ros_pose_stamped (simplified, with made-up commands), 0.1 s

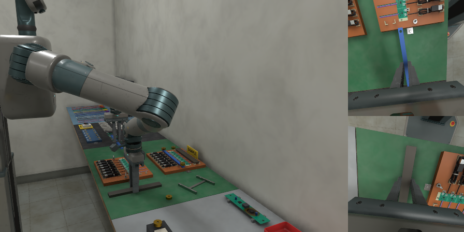R 411 -179 15, 0 0 -100, -5 100 0, 30. L 438 307 75, 0 0 -100, -100 -3 0, 13. Base. Camera 153 -1203 565, 38 90 -22, 92 -39 1
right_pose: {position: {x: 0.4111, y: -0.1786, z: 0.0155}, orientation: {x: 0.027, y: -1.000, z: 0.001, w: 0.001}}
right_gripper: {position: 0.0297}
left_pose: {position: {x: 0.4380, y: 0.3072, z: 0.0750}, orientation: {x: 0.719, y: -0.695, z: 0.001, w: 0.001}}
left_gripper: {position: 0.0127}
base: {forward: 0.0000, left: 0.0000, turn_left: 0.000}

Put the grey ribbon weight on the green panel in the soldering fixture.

right_pose: {position: {x: 0.4116, y: -0.1774, z: 0.0358}, orientation: {x: 0.023, y: -1.000, z: -0.001, w: 0.001}}
right_gripper: {position: 0.0000}
left_pose: {position: {x: 0.4380, y: 0.3072, z: 0.0752}, orientation: {x: 0.719, y: -0.695, z: 0.001, w: 0.001}}
left_gripper: {position: 0.0000}
base: {forward: -0.0001, left: 0.0001, turn_left: 0.000}
